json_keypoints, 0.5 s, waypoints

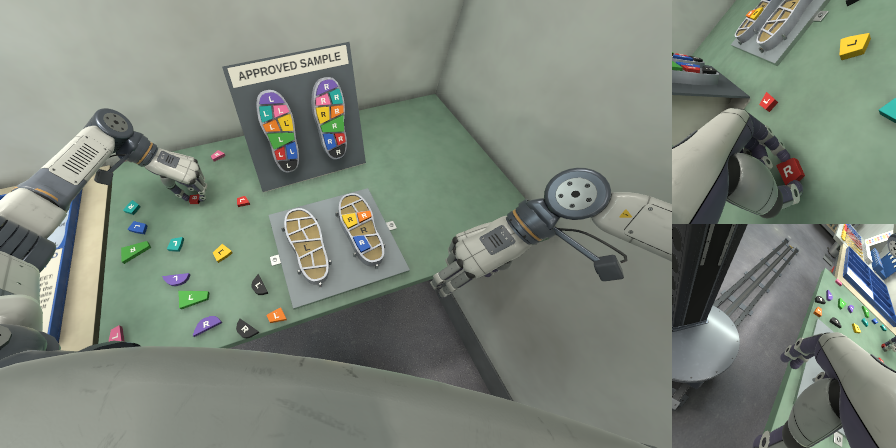R 365 -188 107, 0 1 -100, -49 87 1, 86, tips 15 -4 124, 24 98 126, 6 98 126, -10 40 66, -22 39 60. L 522 455 16, 0 1 -100, -14 99 1, 13, tips 15 -27 124, 15 -66 125, 6 -44 74, -10 -41 65, -22 -40 59. Base. Head 10 57. Camera 118 12 625, 53 9 -84, 17 -99 0
{"right": {"points": [365.3, -189.0, 226.6, 391.1, -234.4, 106.2, 339.0, -141.6, 107.0], "thumb": [15.5, -3.7, 124.3], "index": [23.6, 97.6, 125.6], "middle": [6.3, 97.8, 125.5], "ring": [-10.0, 40.5, 65.8], "little": [-21.6, 38.7, 59.8]}, "left": {"points": [521.7, 454.2, 136.4, 519.2, 471.1, 16.5, 523.9, 438.6, 16.3], "thumb": [15.2, -26.8, 124.1], "index": [15.5, -65.5, 125.1], "middle": [6.5, -43.9, 73.8], "ring": [-9.9, -40.7, 65.4], "little": [-21.6, -39.5, 59.0]}, "base": [0.0, 0.0, 0.000], "head": [0.172, 1.001]}

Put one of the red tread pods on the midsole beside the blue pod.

{"right": {"points": [365.5, -188.9, 226.5, 391.3, -234.4, 106.1, 339.2, -141.4, 107.0], "thumb": [15.5, -4.2, 124.3], "index": [23.5, 97.8, 125.6], "middle": [6.3, 98.5, 125.4], "ring": [-10.0, 40.5, 65.9], "little": [-21.4, 39.1, 59.5]}, "left": {"points": [521.6, 450.2, 164.6, 519.5, 460.7, 44.7, 523.2, 441.0, 44.6], "thumb": [15.9, -38.9, 120.8], "index": [16.2, -54.7, 122.1], "middle": [6.5, -43.9, 68.5], "ring": [-9.9, -40.6, 60.2], "little": [-20.1, -40.6, 54.4]}, "base": [0.2, -0.2, 0.000]}
